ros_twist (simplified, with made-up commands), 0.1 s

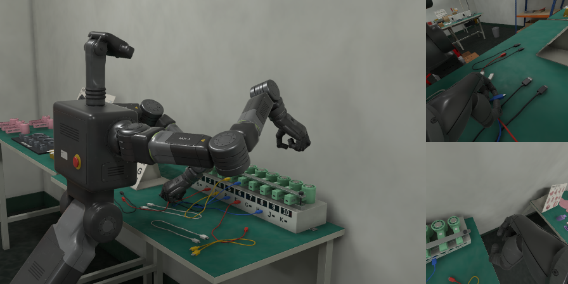R 472 -427 321, 14 26 -96, 65 -75 -11, 11, tips 17 29 106, 18 66 107, 6 43 74, -10 41 66, -22 39 60. L 374 112 12, 15 37 -92, 93 -38 0, 0, tips 16 -37 106, 19 -54 108, 6 -45 62, -10 -43 56, -22 -41 51. Base. Camera -779 -1593 776, 60 76 -25, 78 -62 1

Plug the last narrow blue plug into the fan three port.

right_twist: {linear: {x: 0.000, y: 0.000, z: 0.000}, angular: {x: 0.00, y: 0.00, z: 0.00}}
right_gripper: {position: 0.011}
right_thumb: {thumb_x: 0.000, thumb_y: 0.000, thumb_z: 0.000}
right_index: {index_x: 0.000, index_y: 0.000, index_z: 0.000}
right_middle: {middle_x: 0.000, middle_y: 0.000, middle_z: 0.000}
right_ring: {ring_x: 0.000, ring_y: 0.000, ring_z: 0.000}
right_little: {little_x: 0.000, little_y: 0.000, little_z: 0.000}
left_twist: {linear: {x: -0.004, y: -0.002, z: -0.029}, angular: {x: 0.00, y: 0.00, z: 0.00}}
left_gripper: {position: 0.000}
left_thumb: {thumb_x: 0.000, thumb_y: 0.000, thumb_z: 0.000}
left_index: {index_x: 0.000, index_y: 0.000, index_z: 0.000}
left_middle: {middle_x: 0.000, middle_y: 0.000, middle_z: 0.000}
left_ring: {ring_x: 0.000, ring_y: 0.000, ring_z: 0.000}
left_little: {little_x: 0.000, little_y: 0.000, little_z: 0.000}
cmd_vel: {linear: {x: 0.000, y: 0.000}, angular: {z: 0.00}}
